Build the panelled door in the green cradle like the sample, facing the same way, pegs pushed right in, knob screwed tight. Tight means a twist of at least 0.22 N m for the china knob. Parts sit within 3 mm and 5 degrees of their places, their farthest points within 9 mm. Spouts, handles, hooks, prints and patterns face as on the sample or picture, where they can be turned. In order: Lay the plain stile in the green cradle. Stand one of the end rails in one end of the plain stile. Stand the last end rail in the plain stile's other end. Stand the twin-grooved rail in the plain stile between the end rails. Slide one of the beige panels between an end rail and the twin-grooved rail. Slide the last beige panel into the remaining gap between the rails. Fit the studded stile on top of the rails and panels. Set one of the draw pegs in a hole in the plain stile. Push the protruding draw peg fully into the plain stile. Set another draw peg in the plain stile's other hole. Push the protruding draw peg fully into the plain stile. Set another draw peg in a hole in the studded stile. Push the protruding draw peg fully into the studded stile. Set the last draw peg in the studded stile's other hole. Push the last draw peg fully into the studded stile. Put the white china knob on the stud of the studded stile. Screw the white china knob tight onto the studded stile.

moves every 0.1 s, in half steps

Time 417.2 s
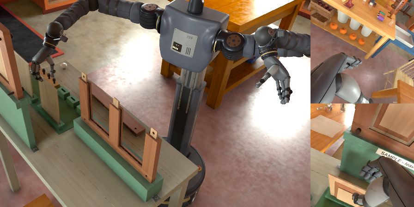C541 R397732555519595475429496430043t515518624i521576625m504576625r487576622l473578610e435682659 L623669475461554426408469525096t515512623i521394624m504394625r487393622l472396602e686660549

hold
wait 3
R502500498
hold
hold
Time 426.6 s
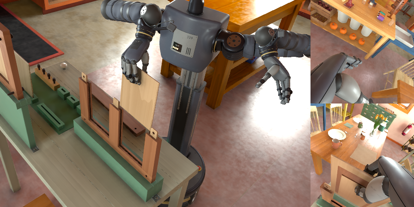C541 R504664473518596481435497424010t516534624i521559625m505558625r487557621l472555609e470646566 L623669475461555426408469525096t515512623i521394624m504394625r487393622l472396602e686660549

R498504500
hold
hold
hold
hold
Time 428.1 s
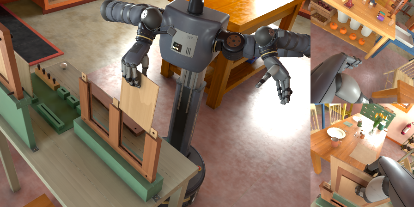C541 R504668473518597482435498424010t515534624i521559625m505559625r487557622l473557609e470647566 L623669475461555426408469525096t515512623i521394624m504394625r487393622l472396602e686660549

hold
hold
R502500500500502498500t500514495i500492498m500497499l499501500
R502502500
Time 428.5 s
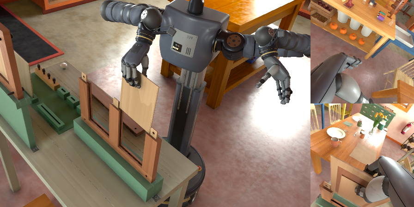C541 R504668473518597482434498425010t515534624i521559626m504559625r487557622l473557609e470648566 L623669475461554426408469525096t515512623i521394624m504394625r487393622l472396602e686660549

R500504500498500498500
R496504502496500498500e489498509
R494502506496500496500
R495502508498500496500
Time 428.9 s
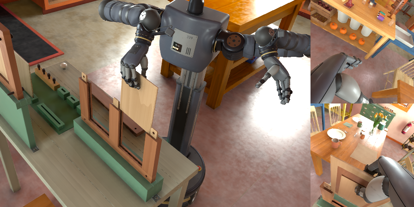C541 R504669473520596479434498425010t516534624i521559626m504559625r487557622l472558609e468648567 L623669475461555426408469525096t515512623i521394624m504394625r487393622l472396602e686660549

R496502506
hold
hold
hold
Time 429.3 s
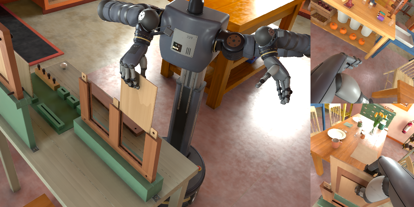C541 R503670474520596479434498425010t516534624i521559626m504559625r487557622l472558609e467648567 L623669475461555426408469525096t515512623i521394624m504394625r487393622l472396602e686660549

hold
R498502504498500498500
R496504506496500498500
R494504506496500498500
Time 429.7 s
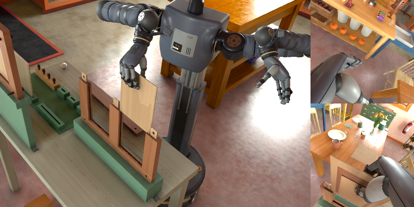C541 R503670474521595478434497425010t516534624i521559626m504559625r487557622l472558609e466649568 L623669475461555426408469525096t515512623i521394624m504394625r487393622l472396602e686660549

R494502504498500498500
hold
R500500502
hold
hold
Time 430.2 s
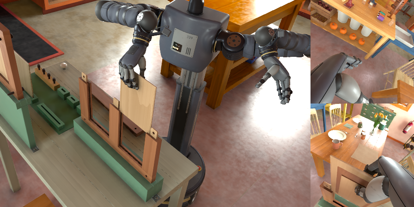C541 R503671474522595477434497425010t516534624i521559626m504559625r487557622l472558609e464650569 L623669475461555426408469525096t515512623i521394624m504394625r487393622l472396602e686660549

R500502502498500500500
R498510502
R498520504
R498528504498502498500
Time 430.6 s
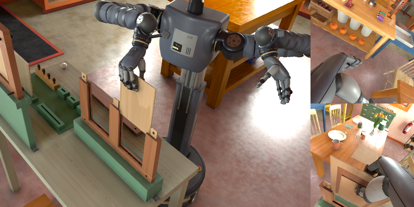C541 R503674475522595476434496425010t516534624i521559626m504559625r487557622l472558609e463651569 L623669475461555426408469525096t515512623i521394624m504394625r487393622l472396602e686660549

R498540502
R498550502
R500560502
R500566500e488526501
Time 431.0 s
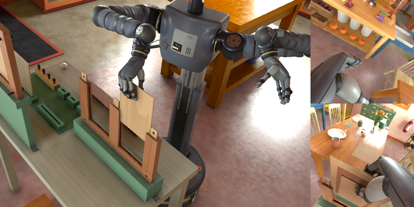C541 R503684475522594475433496425010t516534624i521559626m504559625r487557622l472558609e460657569 L623669475461555426408469525096t515512623i521394624m504394625r487393622l472396602e686660549

R500568500
R500568502
R500568502
R500568500
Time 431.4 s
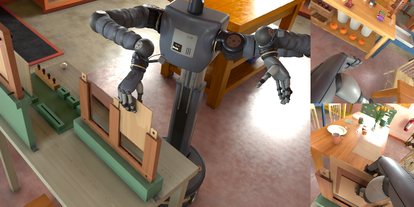C541 R503700475522594475433496425010t516534624i521559626m504559625r487557622l472558609e458663569 L623669475461555426408469525096t515512623i521394624m504394625r487393622l472396602e686660549

R500568500e494530498
R500568500e494526500
R500562502
R500558502
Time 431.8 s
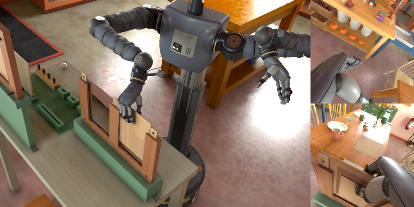C541 R503715475522594475434496425010t516534624i521559626m504559625r487557622l472558609e457670569 L623669475461555426408469525096t515512623i521394624m504394625r487393622l472396602e686660549

R498546500
R500534500
R500524502
R500518502
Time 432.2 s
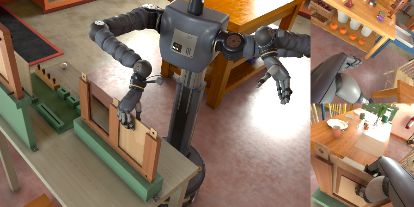C541 R502722475522594475434496425010t516534624i521559626m504559625r487557622l472558609e457675568 L623669475461555426408469525096t515512623i521394624m504394625r487393622l472396602e686660549

R500512502
R500508500
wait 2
Rm500496498r501497499
hold
R500502502t500510497i499494498m500497499r501498499
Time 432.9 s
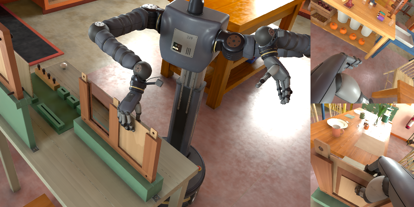C541 R503723475522594475433496425010t516534624i521559626m504558625r488557622l472558609e457676568 L623669475461554426408469525096t515512623i521394624m504394625r487393622l472396602e686660549

Rt500504499i500498499m500499500r500499500
Rt500499500i500501500m500501500r499501500l500501500
Rt500498500i500502500m500503500r499502500l500503500
Rt500497500i500503500m500504500r500504500l500504500
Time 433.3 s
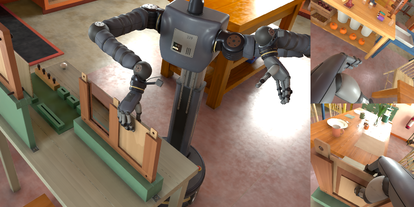C541 R503723475522594475433496425012t516532624i521560626m504559625r487558622l473558609e456676568 L623669475461554426408469525096t515512623i521394624m504394625r487393622l472396602e686660549

Rt500496500i500504500m500505500r500505500l500505500
Rt499489500i500512500m500511500r500513500l500513500
Rt499488500i500514500m500513500r500511500l500515501
Ri500510499r500511500l500513500
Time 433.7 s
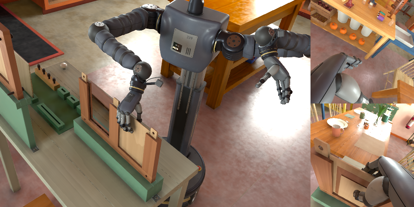C541 R503724475522594475433496425034t515522625i521571626m504571625r487570622l472572609e456676568 L623669475461554426408469525096t515512623i521394624m504394625r487393622l472396602e686660549

Rr500506500
Ri500501500r500504500
hold
hold
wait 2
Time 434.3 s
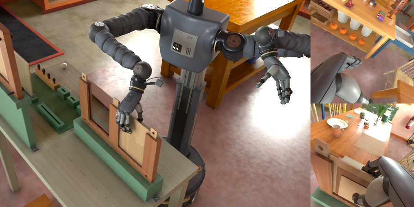C541 R503724475522594475433496425043t515518624i521576626m504576625r487576622l473578609e456676568 L623669475461554426408469525096t515512623i521394624m504394625r487393622l472396602e686660549

R500496500
R500490500
R500476500
R500462500
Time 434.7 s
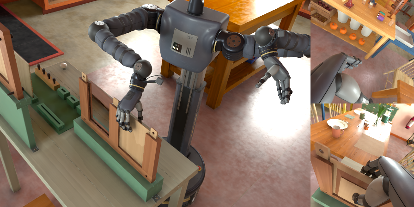C541 R503720475522594475433496425043t515518624i521576626m504576625r487576622l473578609e457675568 L623669475461554426408469525096t515512623i521394624m504394625r487393622l472396602e686660549

R498448500e500466504
R494438504
R481436513
R468440525500502502500
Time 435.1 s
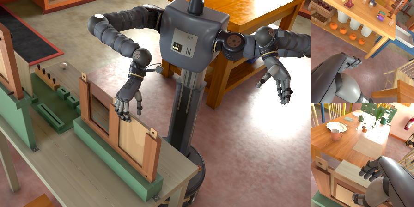C541 R501709476522594475433496426043t515518624i521576626m504576625r487576622l473578609e456668570 L623669475461554426408469525096t515512623i521394624m504394625r487393622l472396602e686660549

R451448536502502504500
R437458547504502504500
R428464556504502504500e455478562
R423470562504504504500e453480570
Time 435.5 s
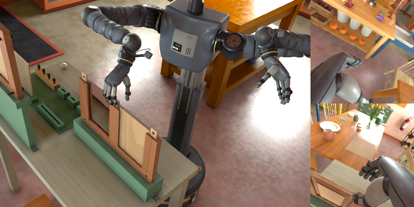C541 R486699487519595477432496427043t515518624i521576626m504576625r487576622l473578609e448664580 L623669475461555426408469525096t515512623i521394624m504394625r487393622l472396602e686660549

R421474564504504504500
R421478564504504504500
R421484564504502504500
R421490564504502504500e466500577
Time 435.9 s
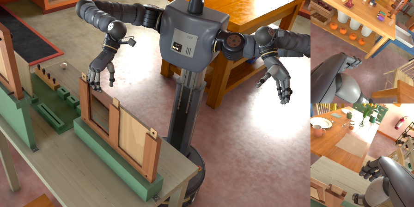C541 R472695499516596479430496428043t515518624i521576626m504576625r487576622l473578609e439663596 L623669475461554426408469525096t515512623i521394624m504394625r487393622l472396602e686660549

R421494566504502504500
R423496568504502504500
R423500568504502504500
R423504568504502504500
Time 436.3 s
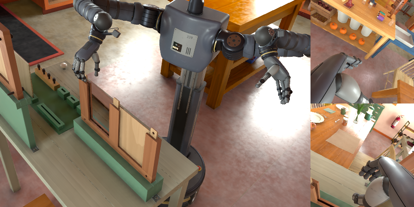C541 R453694515513597481429496429043t515518624i521576626m504576625r487576622l473578609e433665613 L623669475461554426408469525096t515512623i521394624m504394625r487393622l472396602e686660549

R423508568504502504500e486514583
R423510568504502504500e490516583
R423512568e494520583
R423516568502502502500e500518578
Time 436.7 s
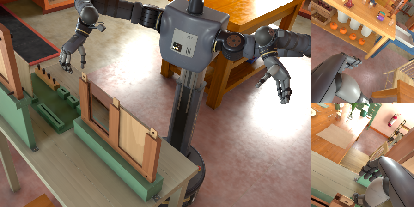C541 R436697530511598483429496430043t515518624i521576626m504576625r487576622l473578609e430669630 L623669475461554426408469525096t515512623i521394624m504394625r487393622l472396602e686660549

R423518568502502504500 Le500496504
R425520568502502504500
R425522568502502502500
R425526568504502502500
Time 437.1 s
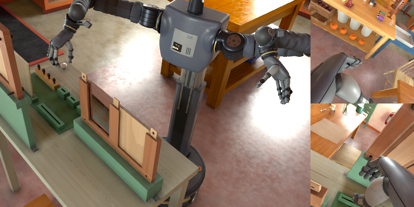C541 R420701544509598485428495431043t515518624i521576626m504576625r487576622l473578609e432673646 L623669475461555426408469525096t515512623i521394624m504394625r487393622l472396602e686659549

R425526566
R427528566502500502500
R425528566
R425530566502500504500
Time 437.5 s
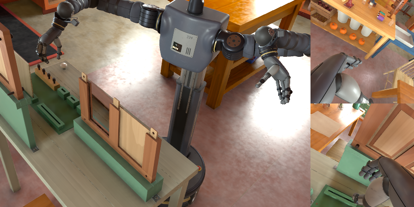C541 R404707558507599486428496431043t515518624i521576626m504576625r487576622l473578609e435677658 L623669475461554426408469525096t515512623i521394624m504394625r487393622l472396602e686659549

R425532566
R427532566
R427532564
R427534564502500502500
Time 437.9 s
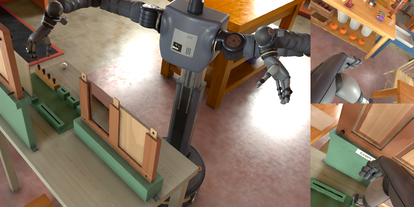C541 R390713570506599487428495431043t515518624i521576626m504576625r487576622l473578609e438679666 L623669475461554426408469525096t515512623i521394624m504394625r487393622l472396602e686659549

R425536564
R424536562
R424536562500500502500
R424536562
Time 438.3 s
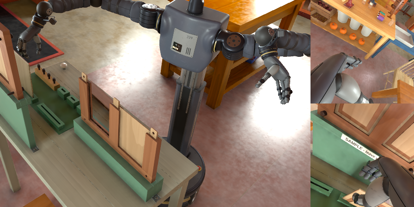C541 R374721584506599488428495431043t515518624i521576626m504576625r487576622l473578609e440680668 L623669475461554426408469525096t515512623i521394624m504394625r487393622l472396602e686659549

R424538562502500502500
R426536558
R434534551502500502500
R443528542
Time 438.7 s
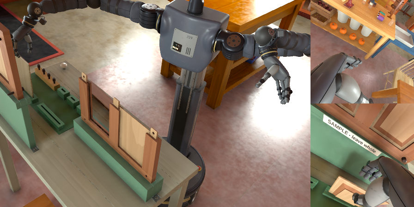C541 R359729596505599489428496431043t515518624i521576626m504576625r487576622l473578609e438680665 L623669475461554426408469525096t515512623i521394624m504394625r487393622l472396602e686659549

R458520531
R475512520500500502500
R489504509
R496500504
